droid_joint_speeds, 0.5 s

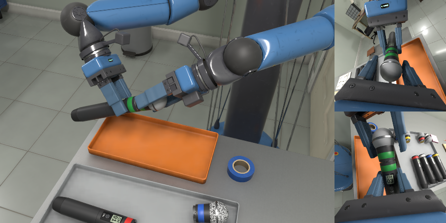R joints 55 -7 102 47 -104 46, 368 -349 128, 48 56 -68, 87 -19 46, 35. L joints -52 8 84 33 -40 85, 372 -290 153, 20 -83 -52, -65 28 -70, 62. Torso joints 786. Camera 882 -159 645, -70 -12 -70, -17 98 0

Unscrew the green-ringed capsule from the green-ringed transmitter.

[0.00, 0.00, 0.00, 0.00, 0.00, 0.00, 0.73, 0.00, -0.08, -0.13, 0.67, 0.44, -2.08, 0.34, 0.000]
